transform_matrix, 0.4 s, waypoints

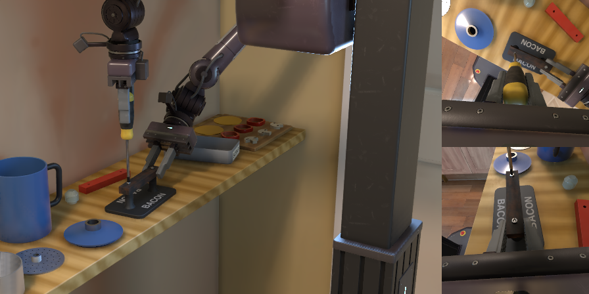R 431 -59 903, -9 83 -56, 99 11 0, 25. L 418 47 1064, 0 0 -100, 44 -90 0, 28. Base. Camera -477 1169 1500, 48 -81 -33, -86 -52 1
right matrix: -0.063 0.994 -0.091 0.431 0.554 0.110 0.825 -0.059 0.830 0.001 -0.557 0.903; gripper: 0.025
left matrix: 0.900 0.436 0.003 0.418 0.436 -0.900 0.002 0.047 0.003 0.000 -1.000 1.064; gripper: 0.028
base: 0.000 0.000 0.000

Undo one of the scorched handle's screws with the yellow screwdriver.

right matrix: -0.056 0.995 -0.087 0.432 0.560 0.103 0.822 -0.059 0.827 -0.002 -0.563 0.903; gripper: 0.000
left matrix: 0.210 0.978 -0.002 0.419 0.978 -0.210 -0.001 0.046 -0.002 -0.002 -1.000 1.059; gripper: 0.000
base: -0.001 0.000 0.000
